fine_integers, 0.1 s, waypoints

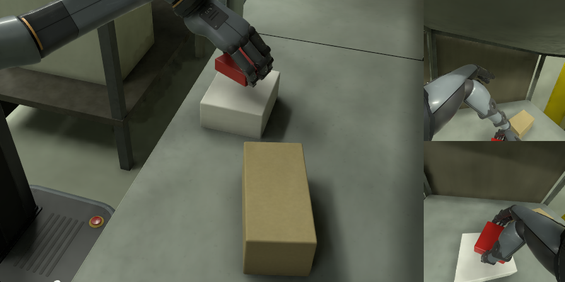R 625 27 127, 22 35 -91, 88 -46 4, 74, tips 17 1 124, 28 92 125, 6 92 125, -17 92 121. L 607 96 405, 22 -79 -58, -94 -2 -33, 96, tips 17 13 122, 29 -106 124, 6 -107 125, -18 -107 121. Camera 808 -724 610, -23 71 -66, 95 31 0
62483,2718,12689,-24786,-15111,-5599,7443,1681,122,12376,2769,9195,12472,560,9235,12469,-1666,9222,12065,60667,9587,40487,16306,-18812,11681,9600,1683,1261,12197,2905,-10594,12350,560,-10686,12460,-1800,-10704,12098

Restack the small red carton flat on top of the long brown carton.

62717,2196,13048,-24797,-15118,-5578,6016,1825,1797,12392,2675,8158,12597,560,8815,12460,-1648,8940,12102,60639,9592,40491,16308,-18812,11682,9600,1683,1261,12197,2905,-10594,12350,560,-10686,12460,-1800,-10705,12098
